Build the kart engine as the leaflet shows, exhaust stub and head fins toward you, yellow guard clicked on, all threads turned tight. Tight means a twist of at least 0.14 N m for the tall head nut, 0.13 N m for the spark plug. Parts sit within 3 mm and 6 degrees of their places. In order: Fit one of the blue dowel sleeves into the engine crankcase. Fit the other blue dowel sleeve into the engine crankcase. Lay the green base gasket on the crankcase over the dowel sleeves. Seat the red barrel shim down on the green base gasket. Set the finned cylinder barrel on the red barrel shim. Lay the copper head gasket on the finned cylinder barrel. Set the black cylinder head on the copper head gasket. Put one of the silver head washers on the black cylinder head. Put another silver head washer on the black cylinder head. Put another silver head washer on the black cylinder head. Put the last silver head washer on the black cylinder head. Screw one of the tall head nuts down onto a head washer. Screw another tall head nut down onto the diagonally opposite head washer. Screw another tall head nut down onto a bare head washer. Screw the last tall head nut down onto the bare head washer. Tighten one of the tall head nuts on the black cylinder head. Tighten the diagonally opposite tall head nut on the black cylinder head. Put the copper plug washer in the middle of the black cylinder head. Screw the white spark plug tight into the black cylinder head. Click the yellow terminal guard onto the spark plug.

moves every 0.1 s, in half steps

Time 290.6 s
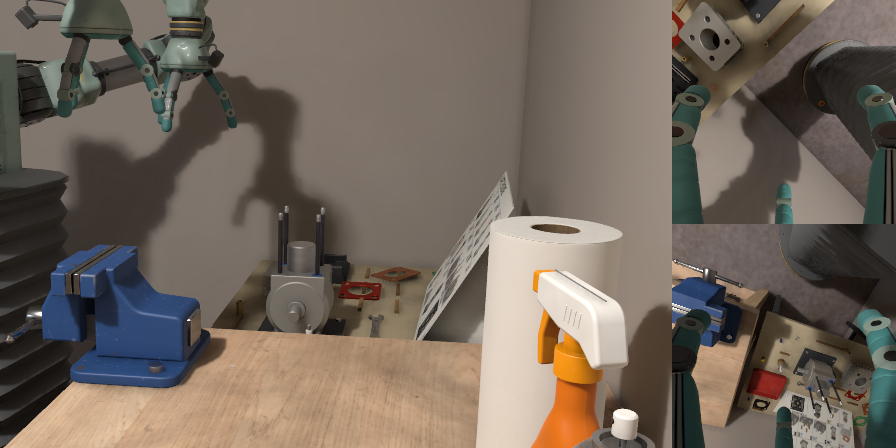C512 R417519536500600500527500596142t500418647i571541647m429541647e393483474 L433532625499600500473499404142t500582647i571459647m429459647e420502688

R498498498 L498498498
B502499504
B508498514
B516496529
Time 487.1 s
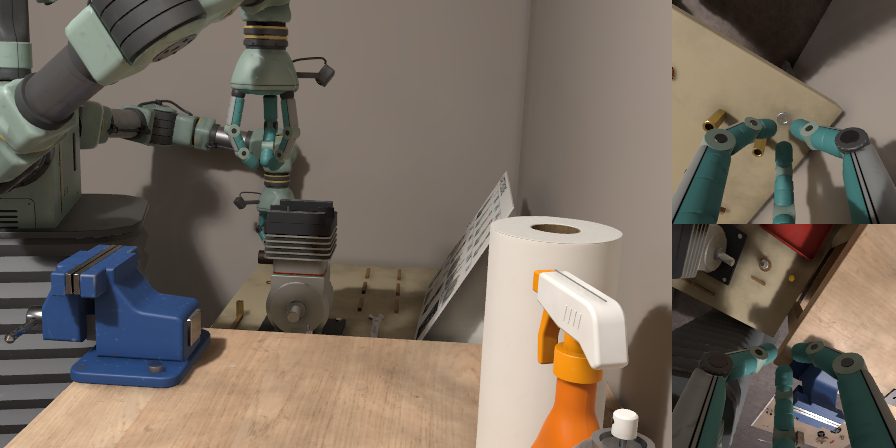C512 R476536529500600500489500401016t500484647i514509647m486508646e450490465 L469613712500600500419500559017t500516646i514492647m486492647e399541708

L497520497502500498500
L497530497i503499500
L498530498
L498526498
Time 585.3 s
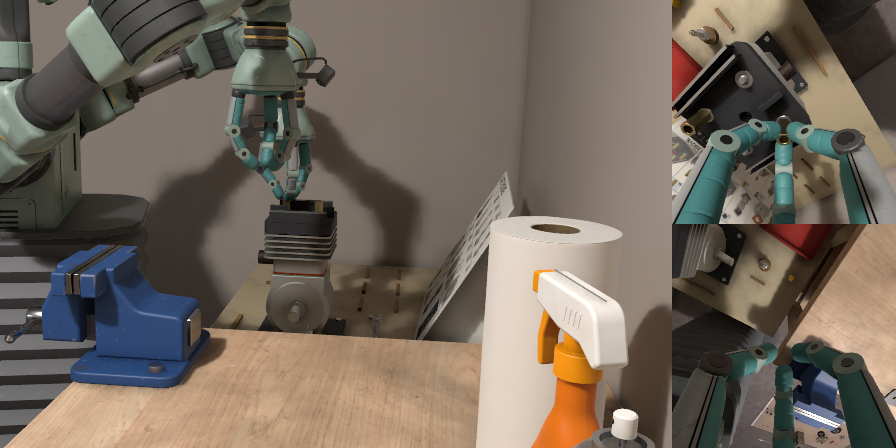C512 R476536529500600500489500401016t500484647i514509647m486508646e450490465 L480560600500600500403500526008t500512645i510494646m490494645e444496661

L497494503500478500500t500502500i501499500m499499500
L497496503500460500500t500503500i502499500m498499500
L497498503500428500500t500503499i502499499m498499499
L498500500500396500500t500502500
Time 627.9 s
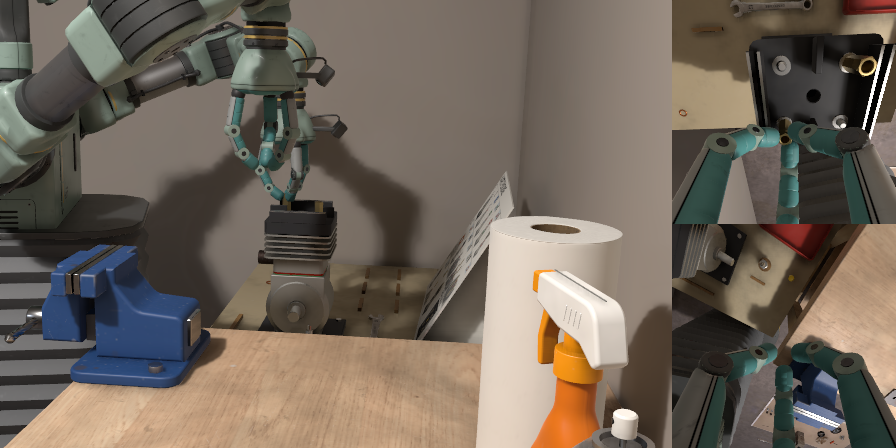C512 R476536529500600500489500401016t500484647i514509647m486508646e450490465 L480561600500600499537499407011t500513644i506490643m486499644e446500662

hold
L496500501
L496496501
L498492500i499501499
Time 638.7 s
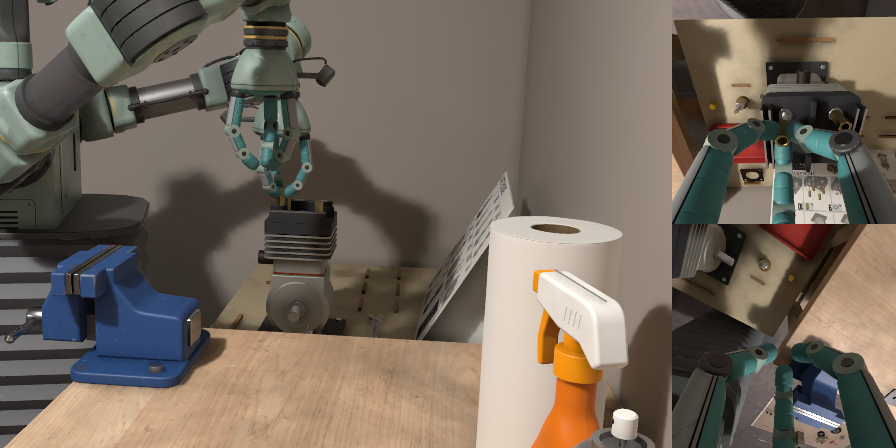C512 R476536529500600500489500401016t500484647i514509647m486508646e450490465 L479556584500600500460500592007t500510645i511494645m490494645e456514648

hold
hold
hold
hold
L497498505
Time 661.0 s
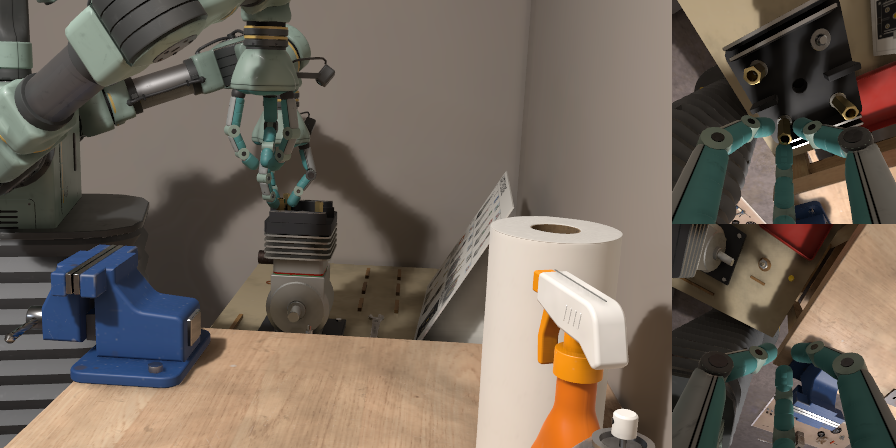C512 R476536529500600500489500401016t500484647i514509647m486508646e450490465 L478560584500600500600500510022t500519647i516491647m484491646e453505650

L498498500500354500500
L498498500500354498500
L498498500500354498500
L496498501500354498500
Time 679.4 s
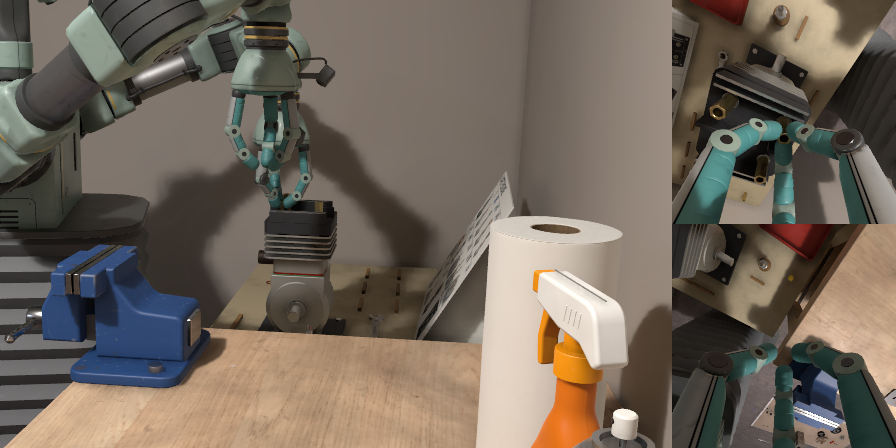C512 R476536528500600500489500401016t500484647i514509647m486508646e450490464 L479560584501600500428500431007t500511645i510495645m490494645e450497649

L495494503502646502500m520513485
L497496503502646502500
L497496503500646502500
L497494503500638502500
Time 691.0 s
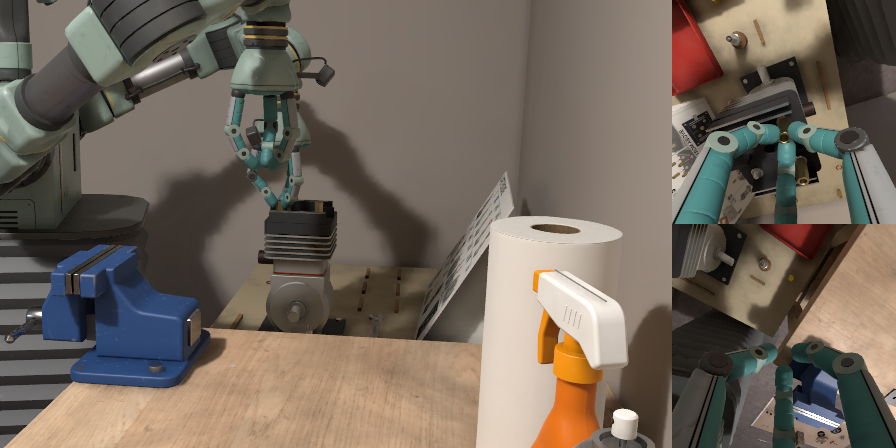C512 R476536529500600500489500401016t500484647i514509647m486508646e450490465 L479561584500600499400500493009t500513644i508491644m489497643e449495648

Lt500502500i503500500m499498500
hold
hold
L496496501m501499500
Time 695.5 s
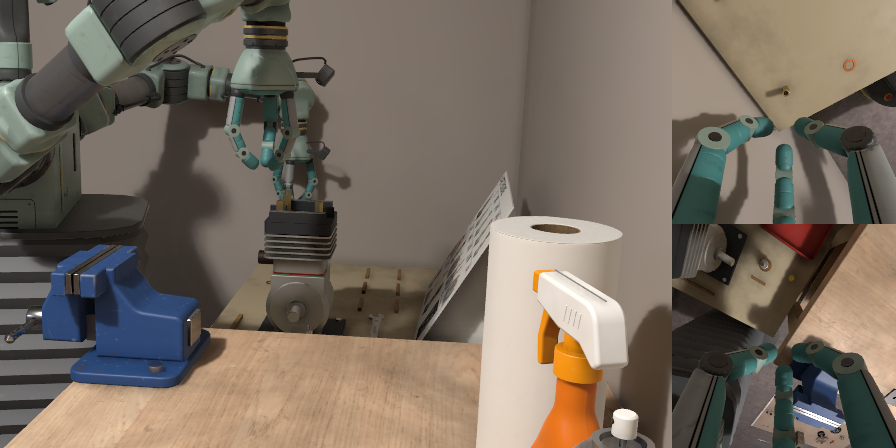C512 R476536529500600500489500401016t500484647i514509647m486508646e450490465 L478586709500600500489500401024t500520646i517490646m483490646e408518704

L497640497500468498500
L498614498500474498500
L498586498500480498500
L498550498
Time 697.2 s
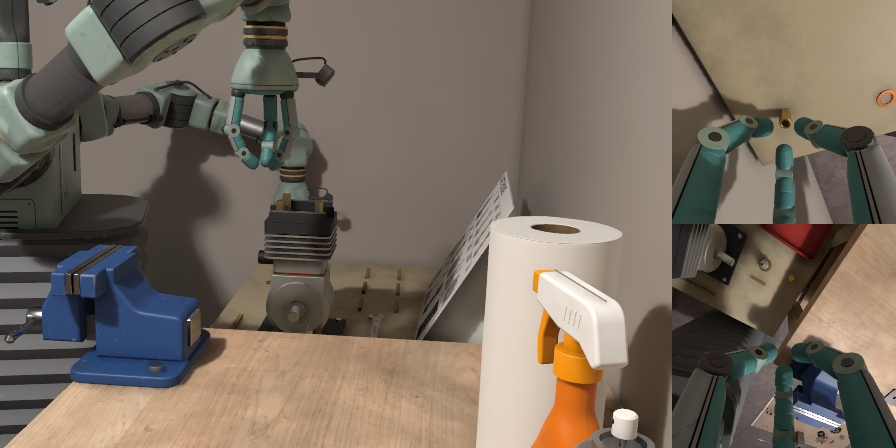C512 R476536529500600500489500401016t500484647i514509647m486508646e450490465 L478609708500600500507500400024t500520646i517490646m483490646e410530704

L499522494500496500500
L499530494
L499530496
L500526498
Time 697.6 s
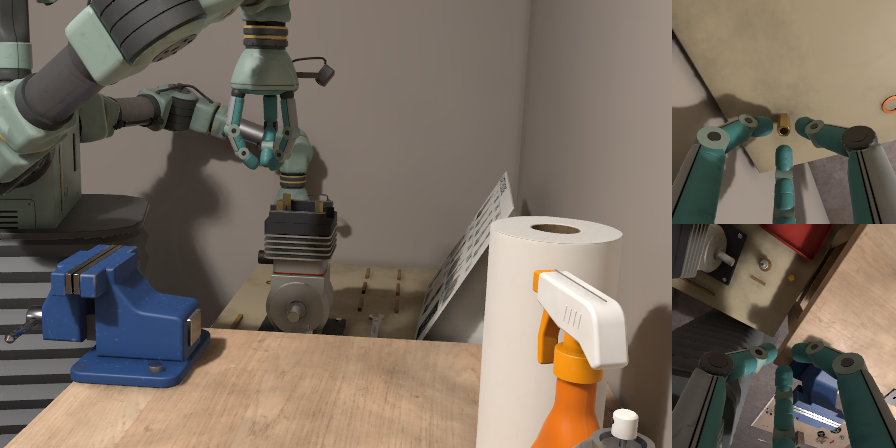C512 R476536529500600500489500401016t500484647i514509647m486508646e450490465 L478613708500600500509500400026t500521646i518490646m482489646e411532704

L498520498
L498512498
L498504498
hold
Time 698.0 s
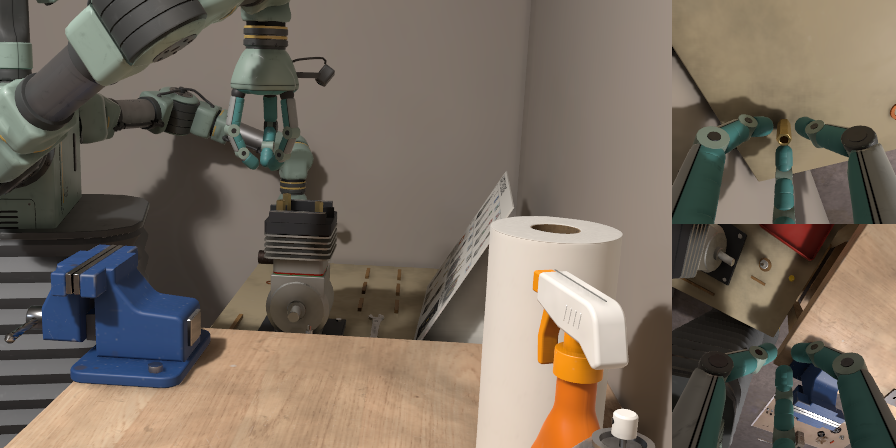C512 R476536529500600500489500401016t500484647i514509647m486508646e450490465 L478616708500600500509500400026t500521646i518490646m482489647e412533704

hold
hold
Lt500492500i494504500m504502500
Lt500491500i492505500
Lt500496500i496502500m504502500
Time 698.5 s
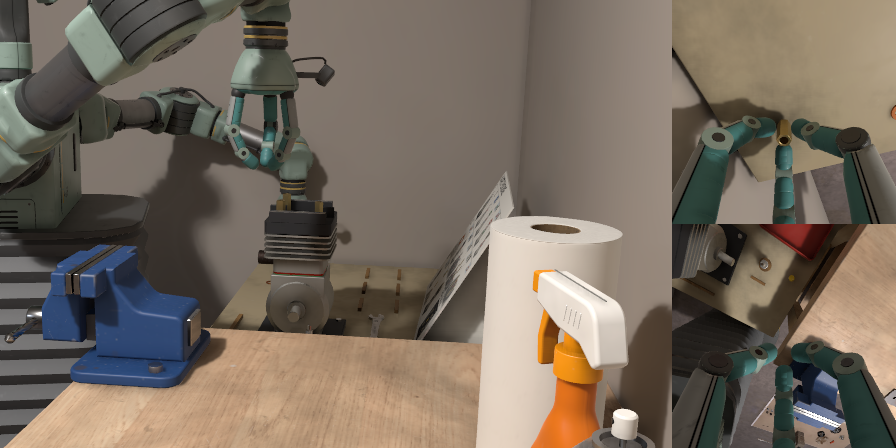C512 R476536529500600500489500401016t500484647i514509647m486508646e450490465 L478616708500600500509500400017t500515646i514492647m484491647e412533704

Lt500497500i496502500m504503500
Lt500498500m504503500
Lt500499500i499500500m501501500
Lt500492496i489506494m511506494
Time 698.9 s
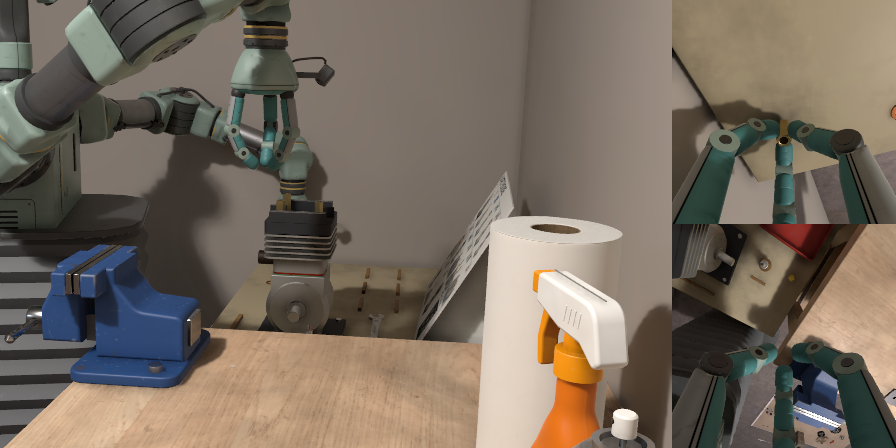C512 R476536529500600500489500401016t500484647i514509647m486508646e450490465 L478616708500600500509500400012t500513647i511493647m487493647e412533704

Lt500484491i480512486m520511486
Lt500483490i479512485m521512485
Lt500485491i481511486m519511487
Li481511487
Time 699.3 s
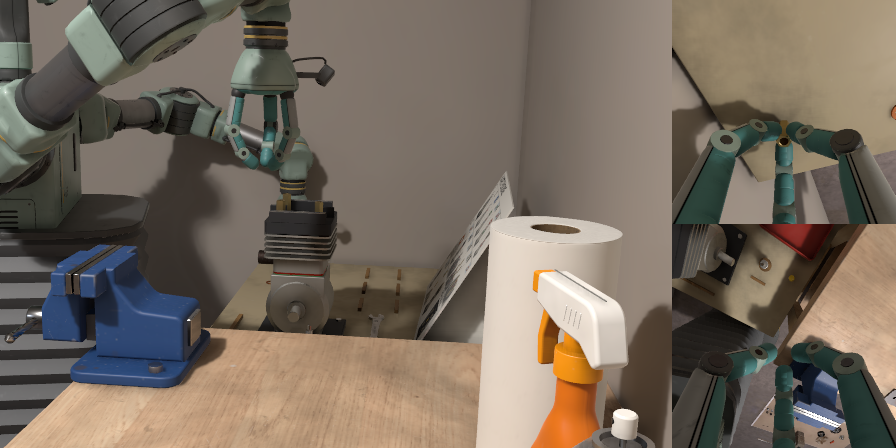C512 R476536529500600500489500401016t500484647i514509647m486508646e450490465 L478616708500600500509500400007t500511645i510495645m489494645e412533704

Lt500484491i480512486m520511486
Li479512485m521512485
hold
L498494498
L498476498
L498452498502496498500
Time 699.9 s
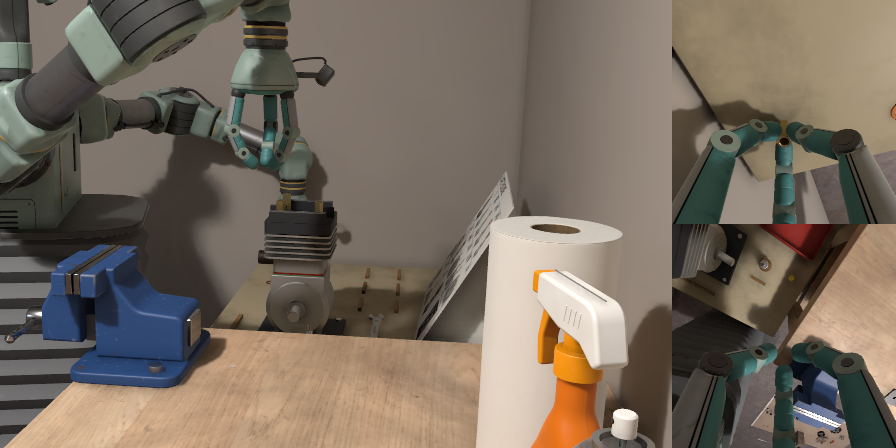C512 R476536529500600500489500401016t500484647i514509647m486508646e450490465 L478616708500600500509500400007t500511645i509495645m489494645e411533704

L498416498502482498500
L498386498500462500500
L497360497500438500500
L497344497500418500500
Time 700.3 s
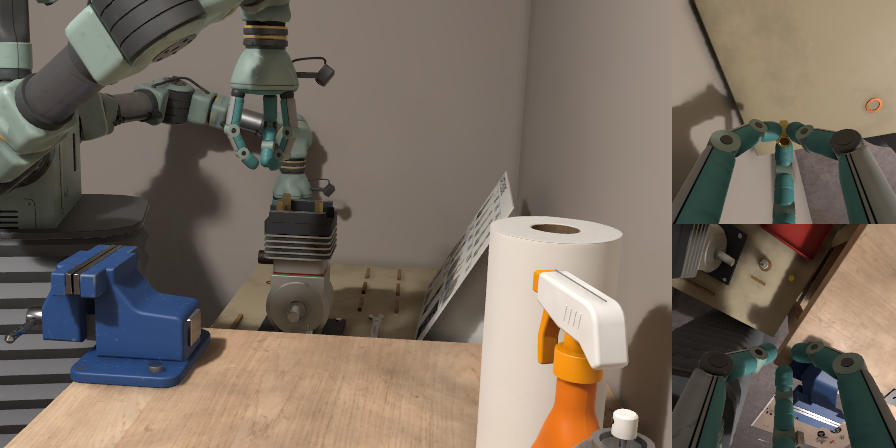C512 R476536529500600500489500401016t500484647i514509647m486508646e450490465 L478602708500600500524500403007t500511645i509495645m489494645e409527705

L499336494500404500500
L500334492500396500500
L506340482500390500500
L512348469500386500500
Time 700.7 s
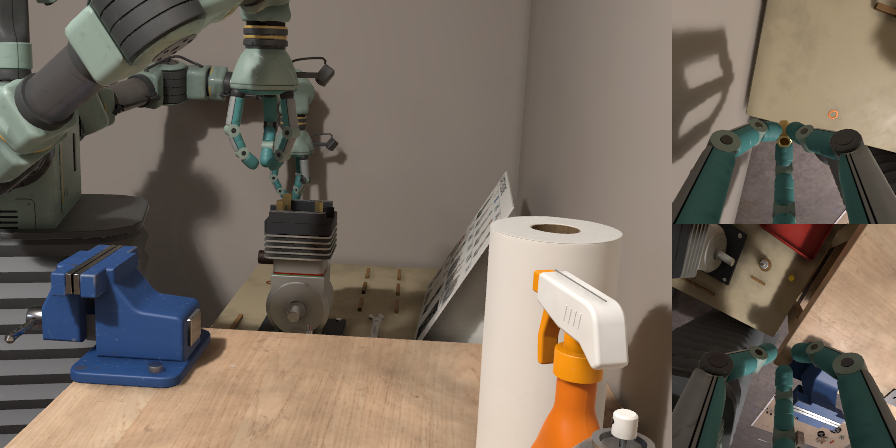C512 R476536529500600500489500401016t500484647i514509647m486508646e450490465 L478577707500600500570500429007t500511645i509495645m489494645e407516704

L523366446500382500500
L532384423500378500500
L545410398500378500500
L553432380500378500500
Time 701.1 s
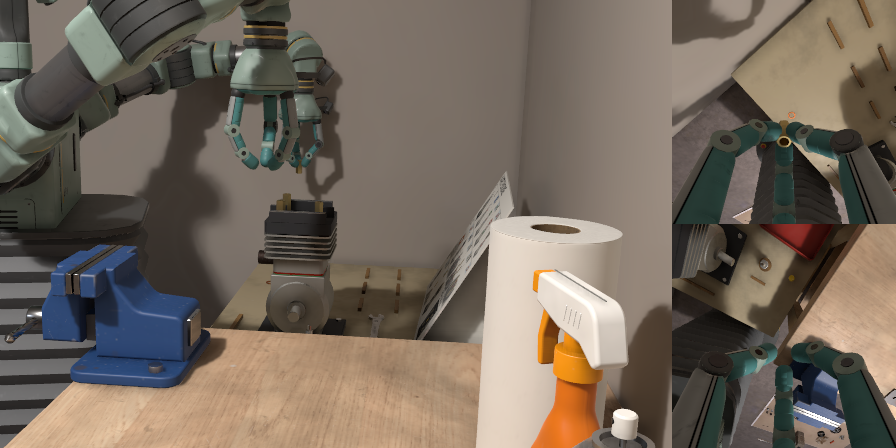C512 R476536529500600500489500401016t500484647i514509647m486508646e450490465 L483558698500600500599500485007t500511645i509495645m489494645e413507699

L561458366500384500500
L565478357500388500500e584486434
L563490351500390498500
L559496348500392498500
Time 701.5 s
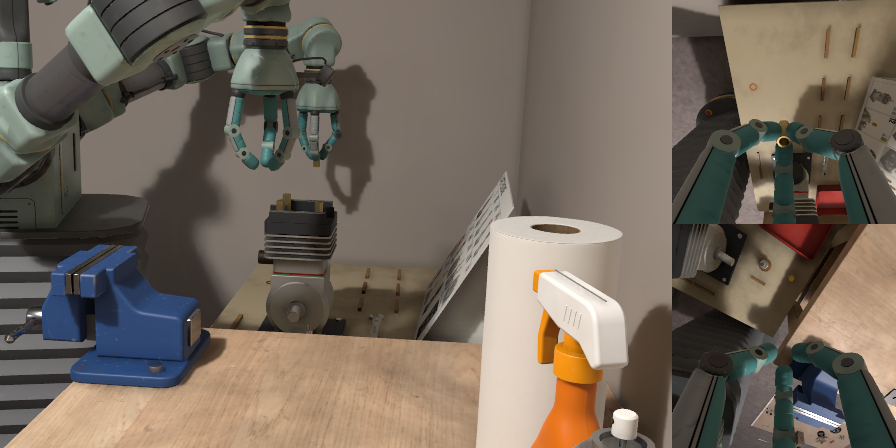C512 R476536529500600500489500401016t500484647i514509647m486508646e450490465 L493553677500600500590500544007t500511645i509495645m489494645e425504690

L550500344500392498500
L538502340500392498500
L528502338500390498500
L517504336500390498500
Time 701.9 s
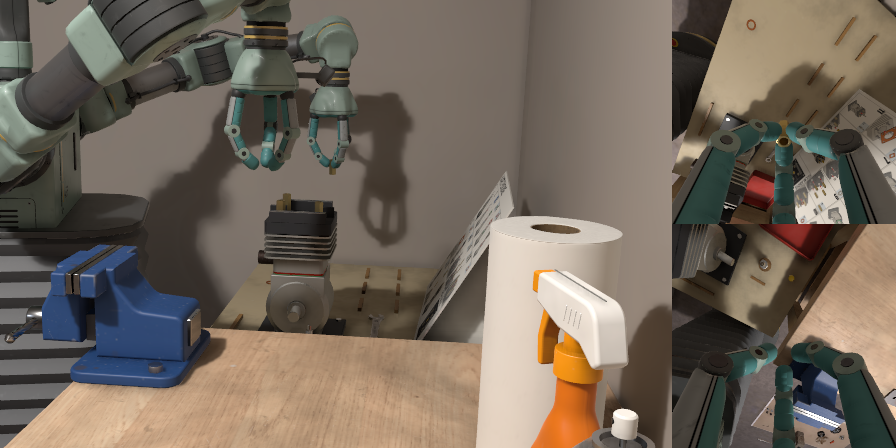C512 R476536529500600500489500401016t500484647i514509647m486508646e450490465 L501553652500600501551499586007t500511645i509495645m489494645e436505679

L505504337498390498500
L495506337498390498500
L487508339498390498500
L479508341500392498500
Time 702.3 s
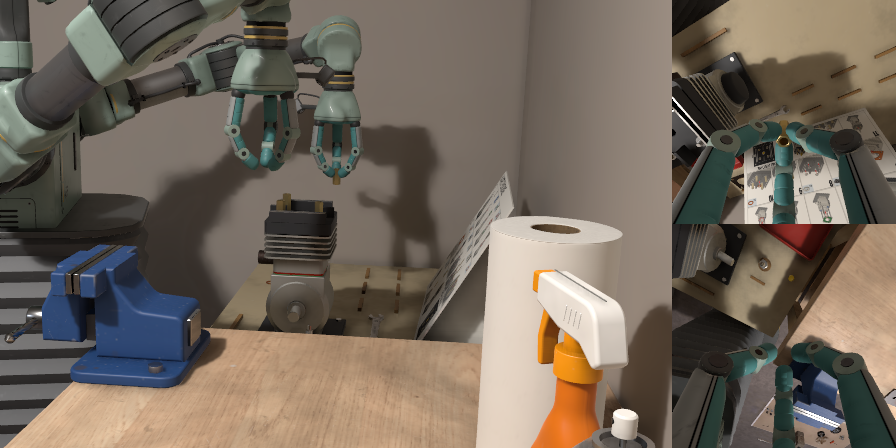C512 R476536529500600500489500401016t500484647i514509647m486508646e450490465 L502554627500600500495500600007t500511645i509495645m489494645e446508668

L473510348500398498500
L469508361500408498500
L471506388498424498500
L477504415498440498500t500483490i480513485m520512486
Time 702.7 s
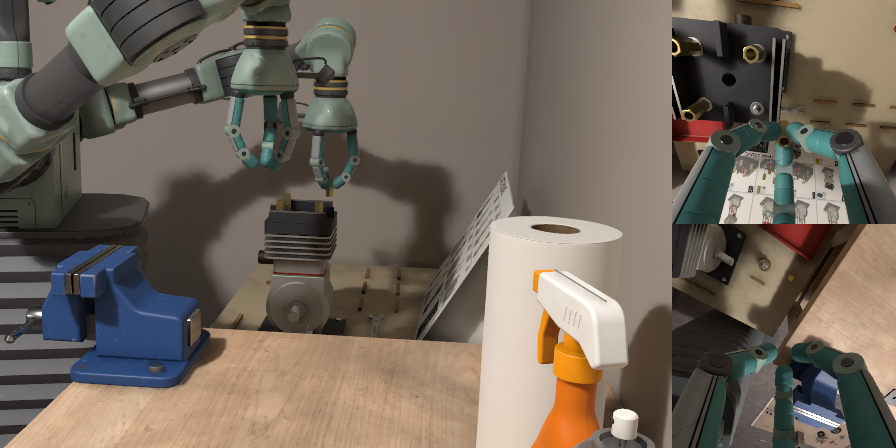C512 R476536528500600500489500401016t500484647i514509647m486508646e450490465 L498556604500600501447499585007t500511645i509495645m489494645e453511656

L483502449
L491500475498480500500
hold
hold
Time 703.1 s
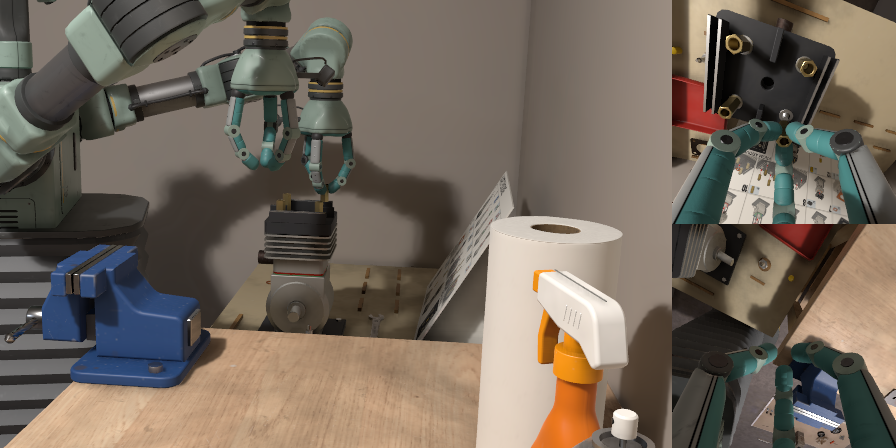C512 R476536529500600500489500401016t500484647i514509647m486508646e450490465 L496557598500600500434500575007t500511645i510495645m489494645e455513652

hold
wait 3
L497498505
hold
hold
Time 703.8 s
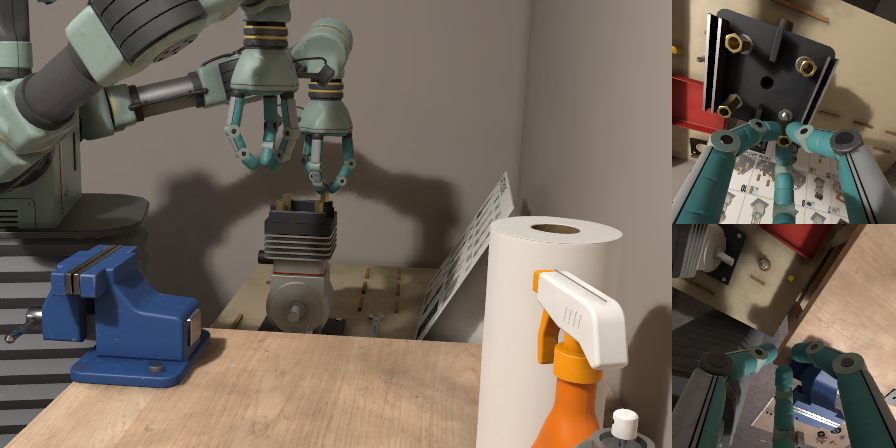C512 R476536529500600500489500401016t500484647i514509647m486508646e450490464 L496557598500600500434500575007t500511645i510495645m489494645e454513652

L497498503
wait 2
L494508501
L494516501
L495522503
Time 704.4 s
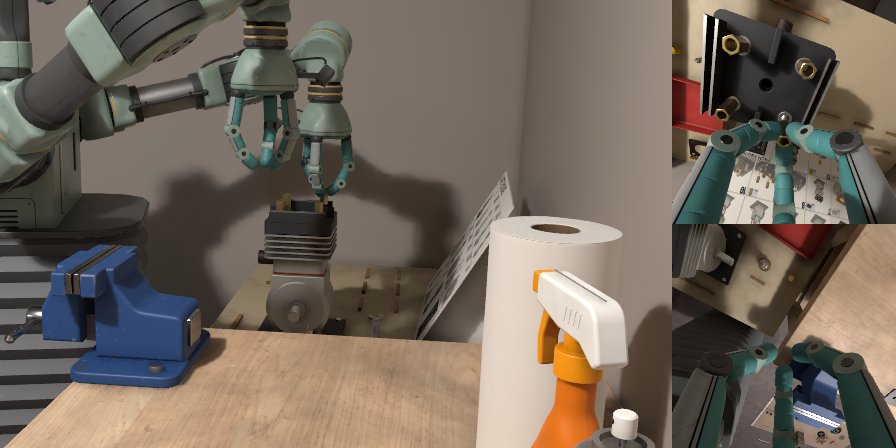C512 R476536529500600500489500401016t500484647i514509647m486508646e450490464 L496558598500600500434500575007t500511645i510495645m489494645e455514653

L497520503
L497514503
hold
hold
hold
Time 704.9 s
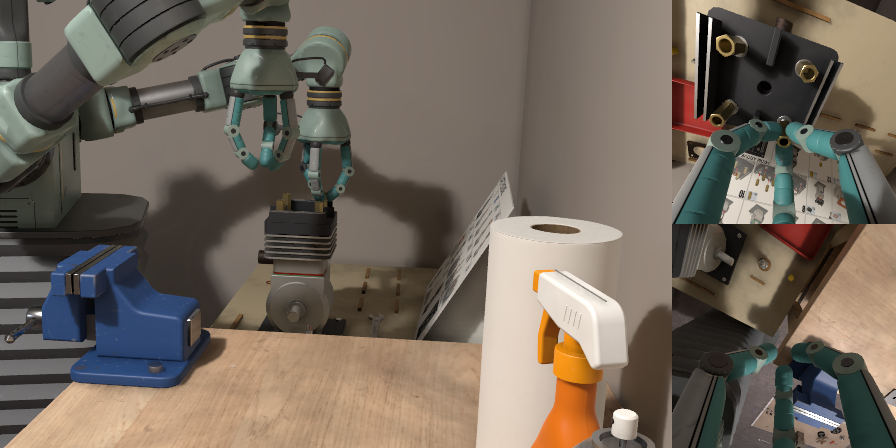C512 R476536528500600500489500401016t500484647i514509647m486508646e450490464 L496560598500600500434500575007t500511645i510495645m489494645e455516653

L498504500500516500500
L498504500500536500500
L497504503502576500500
L497504503502610500500
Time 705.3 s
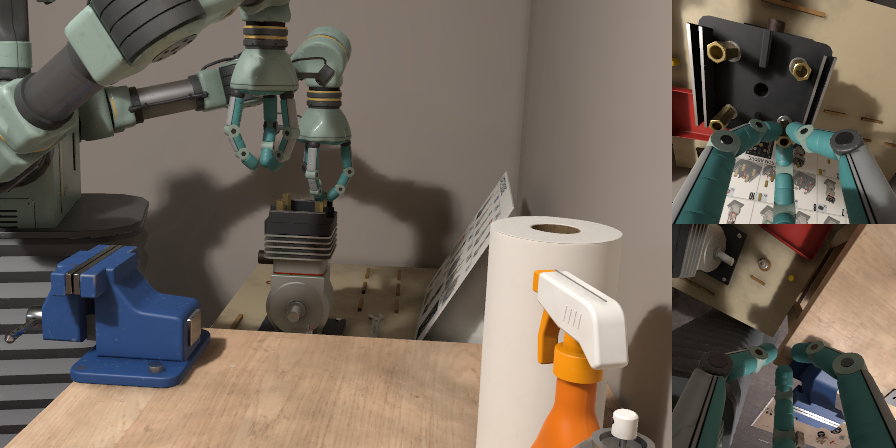C512 R476536529500600500489500401016t500484647i514509647m486508646e450490465 L496560598500600500445500584007t500511645i509495645m489494645e454515654

L498504502502636500500
L498504500500648502500t500482489i479513484m521512485
L498504500500654502500e497486497
L498504500502656502500
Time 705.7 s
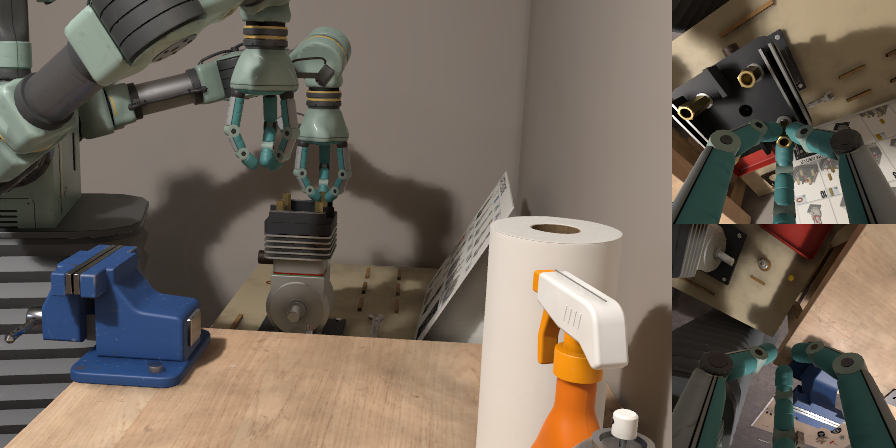C512 R476536529500600500489500401016t500484647i514509647m486508646e450490465 L496560598500600500516500599007t500511645i509495645m489494645e453511654

L498504500502656502500m522512485
L496504501502656502500i478513484
L496504501502656502500t500481489m522513485
L496504501500656502500
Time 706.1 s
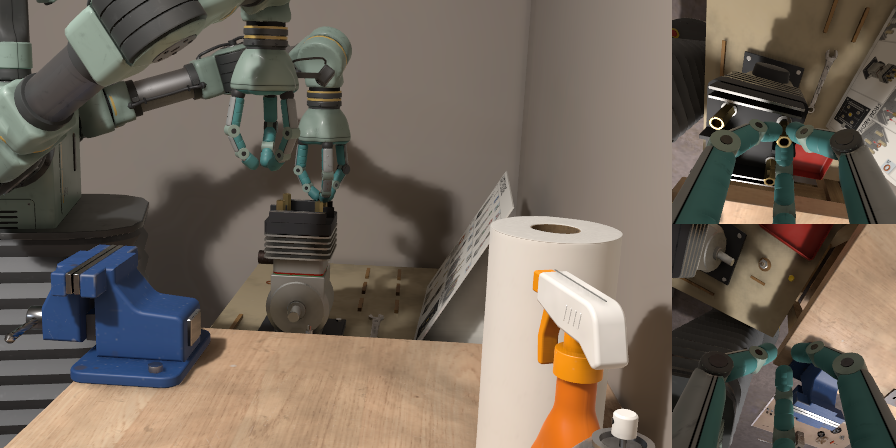C512 R476536529500600500489500401016t500484647i514509647m486508646e450490465 L496560598501600500583499555007t500511645i509495645m489494645e452507653

L496504501500656502500
L496504499500656502500
L496504499502656502500
L494504499502656502500
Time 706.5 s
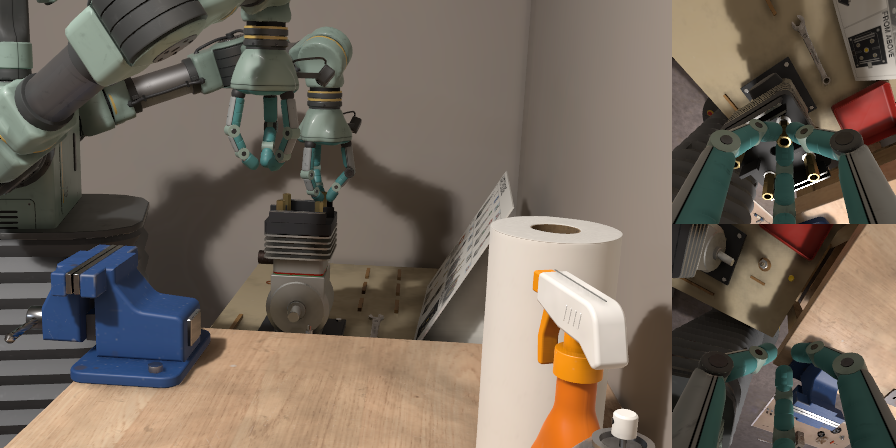C512 R476536529500600500489500401016t500484647i514509647m486508646e450490465 L496560598501600500597499476007t500511645i509495645m489494645e451504653

L494504499502656502500
L494504501500656502500
L494504501500656502500
L494504501500656502500
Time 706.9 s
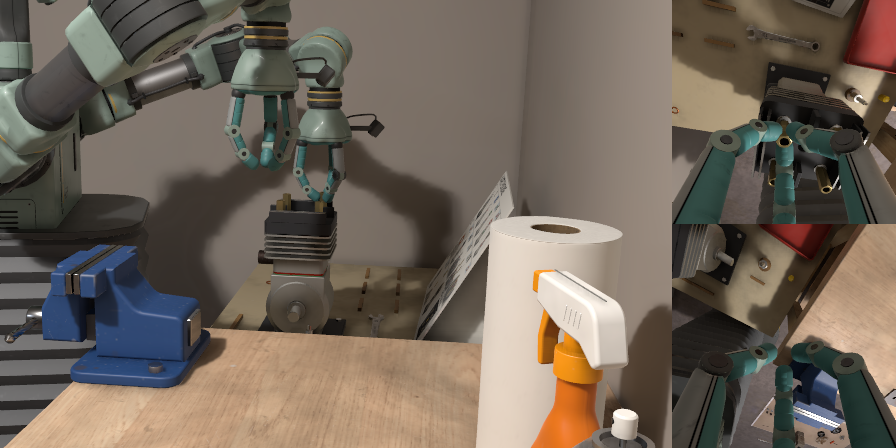C512 R476536529500600500489500401016t500484647i514509647m486508646e450490465 L496560598501600500548500412007t500511645i509495645m489494645e451501653

L494504501502656502500t500482489i479514485m521512486
L494504501502656502500
L495502503502656502500e503500495
L495504503502656502500
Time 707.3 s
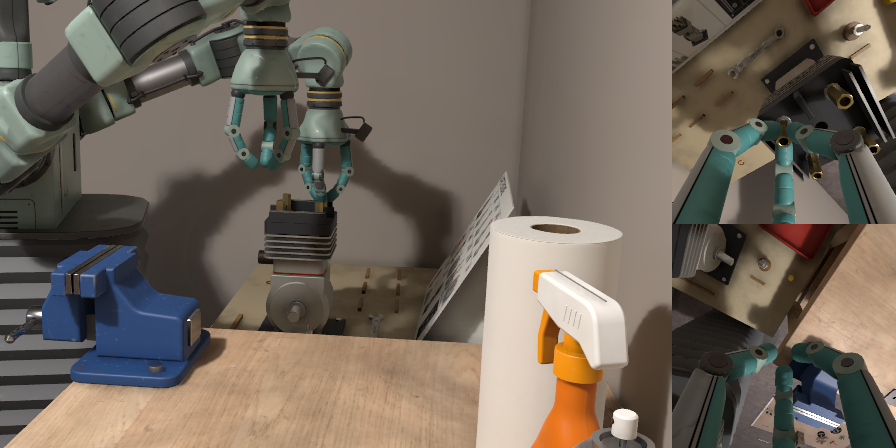C512 R476536528500600500489500401016t500484647i514509647m486508646e450490465 L496560598501600500468500405007t500511645i510495645m489494645e450499652

L495504503502656502500
L495504503502656502500
L495502503502656502500
L497502503502648502500
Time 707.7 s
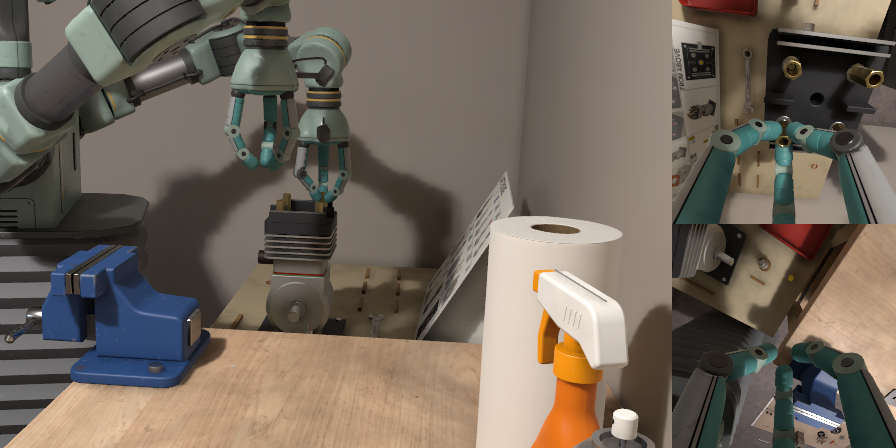C512 R476536528500600500489500401016t500484647i514509647m486508646e450490465 L496560598501600500409501459007t500511645i510495645m489494645e450498652

L497502503500610502500
hold
hold
hold
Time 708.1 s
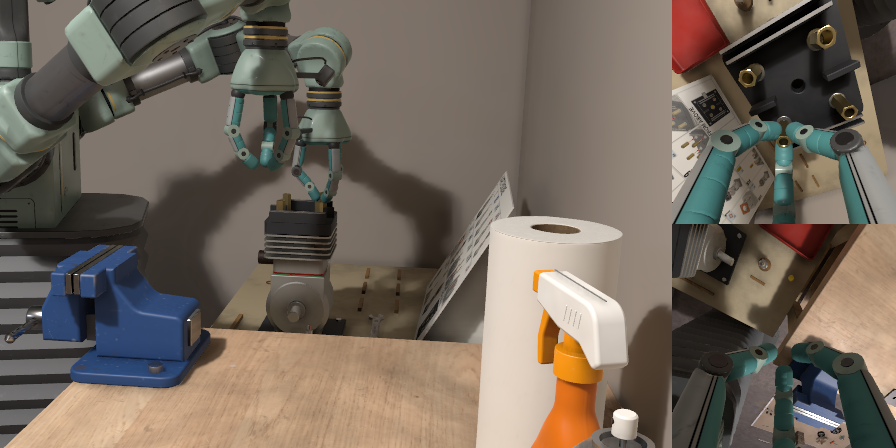C512 R476536529500600500489500401016t500484647i514509647m486508646e450490465 L496560598501600500400501505007t500511645i510495645m489494645e449498652

hold
hold
L497500503502498500500t500491495i488507493m511507494
L497500503500492500500t500501500i499500500m501500500
L497498505500478500500t500501500i501499500m499499500
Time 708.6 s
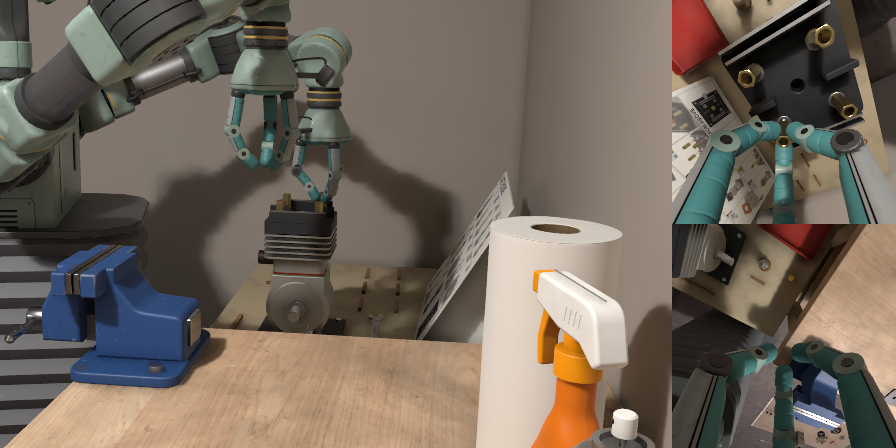C512 R476536529500600500489500401016t500484647i514509647m486508646e450490465 L496560598501600500400501505009t500512645i510494646m489493646e449497651

L497496505500460500500t500502500i502499500m498499500
L498496502500428500500t500503500i503499500m497499500
L498496502500396500500
L498496500500372498500m499500500
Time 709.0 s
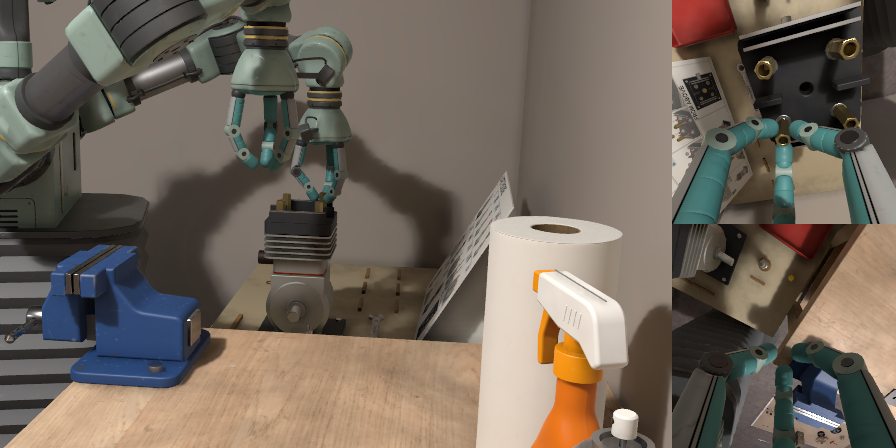C512 R476536529500600500489500401016t500484647i514509647m486508646e450490465 L496560598500600500403500474015t500515645i514493646m486492646e450498651

L496496501500360498500
L496496501500356498500
L497498503498354498500t500501500i501499500m500499500
L498498502498354498500t500502501i502498500m499499500
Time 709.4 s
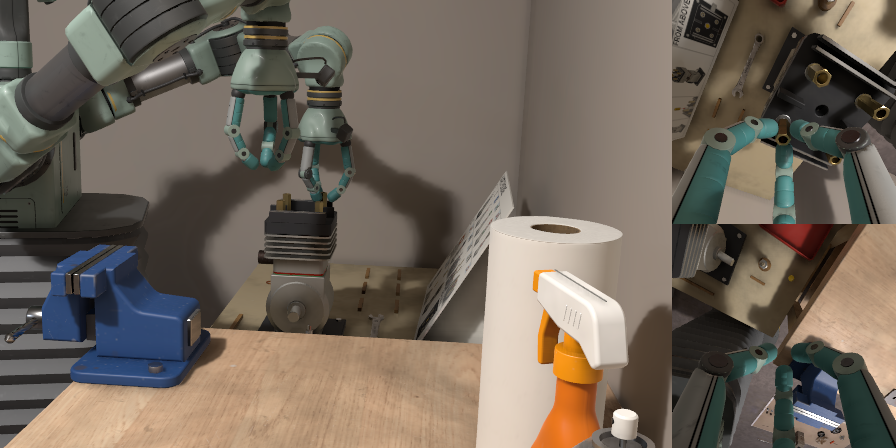C512 R476536529500600500489500401016t500484647i514509647m486508646e450490465 L496560598500600501447501415016t500516645i514493646m486492646e450498652

L498498502498354498500t500503501m498499500
L498498500498354498500e508520500
L496498501500354498500
L496498501500354498500
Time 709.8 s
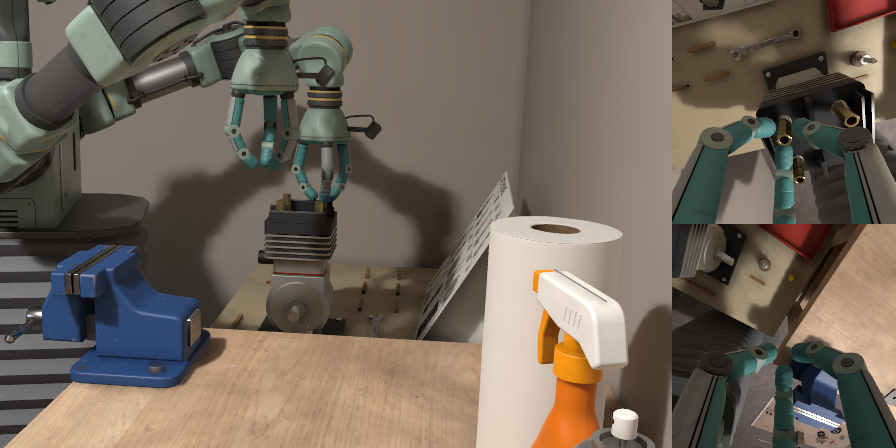C512 R476536529500600500489500401016t500484647i514509647m486508646e450490464 L496560598500600500523500403021t500518646i516491646m484491646e450501652

L496498501500354498500t500501500
L498498500498354498500
L498498500498354498500
L498498502498354498500
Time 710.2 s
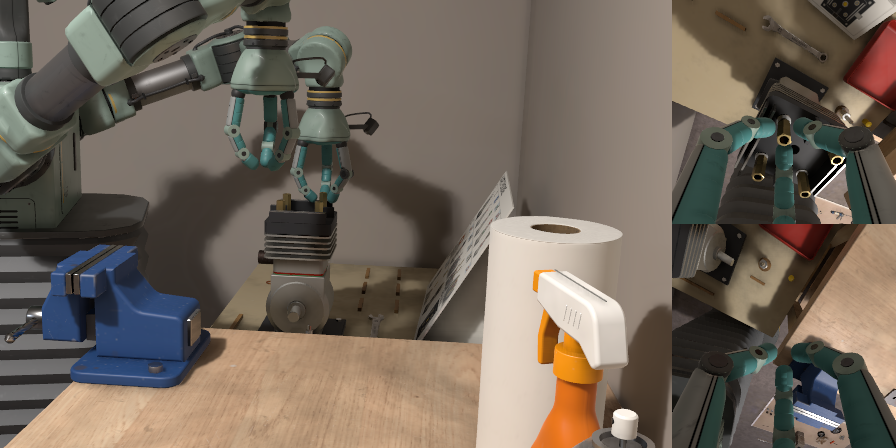C512 R476536529500600500489500401016t500484647i514509647m486508646e450490465 L496560598501600500585500447022t500519646i516491646m484491646e451503653

L497496503498354500500
L497498503500354500500
L496498501500354500500e508524498
L498498500500354498500
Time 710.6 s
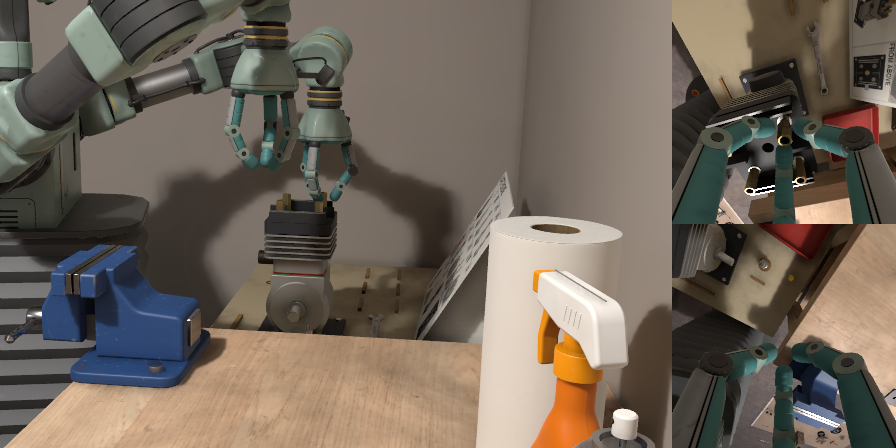C512 R476536529500600500489500401016t500484647i514509647m486508646e450490465 L496560598500600500598500522022t500519646i516491646m484491646e452505653

L498498500500354498500
L498498500498354498500
L496498501498354498500
L496498501498356498500
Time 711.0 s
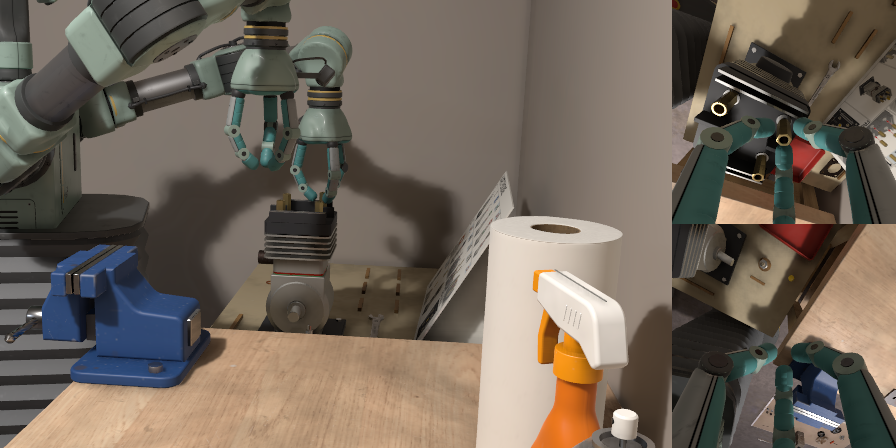C512 R476536529500600500489500401016t500484647i514509647m486508646e450490465 L496560598500600500554500584022t500519646i516491646m484491646e453509654

L496498501500356498500
L498496502500354498500
L498496500500362500500
L496498501498398500500
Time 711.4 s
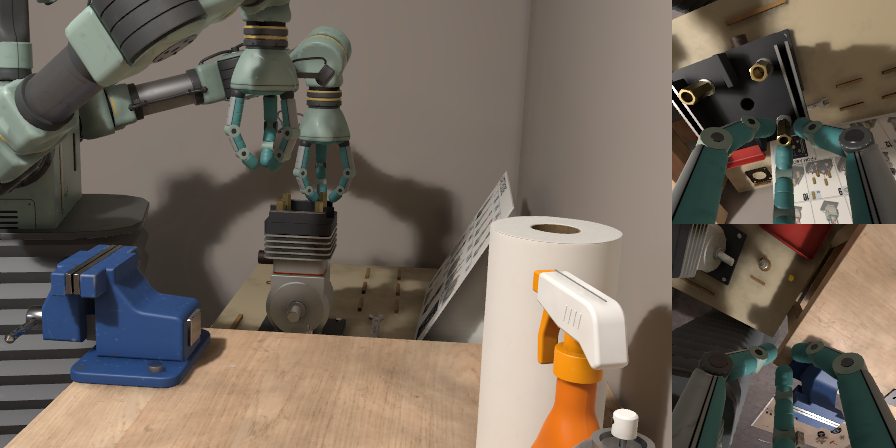C512 R476536529500600500489500401016t500484647i514509647m486508646e450490465 L496560598501600501480500598022t500519646i516491646m484491646e454512653

L496498501498440500500
hold
hold
hold
